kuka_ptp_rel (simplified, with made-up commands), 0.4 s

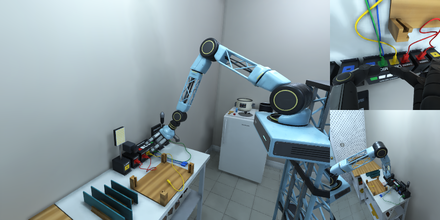R joints 36 59 18 110 -13 -15 -86, 758 -193 94, 53 6 -85, 29 93 25, 20, tips 0 -23 158, 30 121 160, 0 20 160, -30 125 156. Torso joints 756. Camera 382 921 710, 27 -92 -28, -96 -29 1

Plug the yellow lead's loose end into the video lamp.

PTP_REL {A1 -3.63, A2 -1.61, A3 -1.92, A4 3.51, A5 3.13, A6 -2.59, A7 1.18}
GRIP(22.1)
SET_index({index_x 0.0, index_y -0.4, index_z 0.4})
SET_middle({middle_x 0.0, middle_y 1.2, middle_z -0.1})
